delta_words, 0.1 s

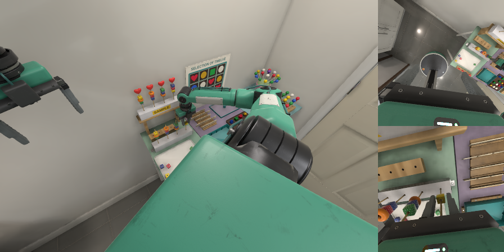R -18 658 605, 0 100 1, 84 0 54, 29. L -323 249 230, 0 100 0, 59 0 80, 110. Camera 775, 0 75 66, 100 0 0

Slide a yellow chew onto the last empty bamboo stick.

R right 0 tipaway 0 open 6 L right 0
